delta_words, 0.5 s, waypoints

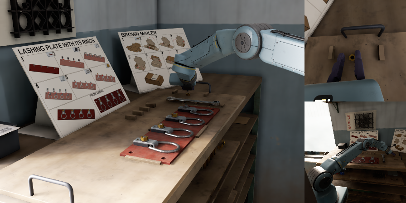R 157 319 1384, 21 61 76, 97 -1 -26, 26. Base. Camera 1187, 0 26 96, 100 2 0

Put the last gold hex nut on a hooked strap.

R left 3 down 20 near 1 tipaway 0 B500500500
